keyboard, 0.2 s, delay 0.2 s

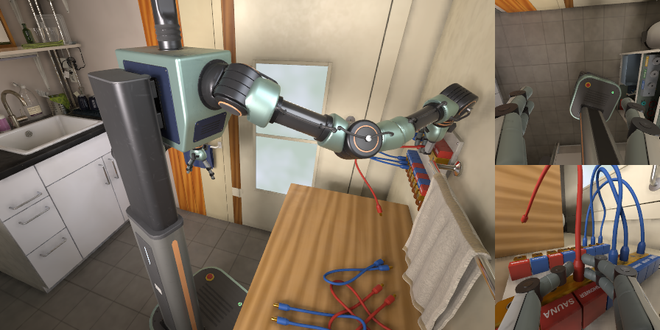R 610 402 793, 18 85 49, 26 -53 81, 9, tips 0 -12 144, 12 13 146, -12 15 146. L -254 685 1087, 0 100 0, 89 0 -46, 126, tips 0 75 145, 12 -74 147, -12 -74 147. Base. Camera 1523, -1 51 86, 100 2 0

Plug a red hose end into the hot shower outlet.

R> x9
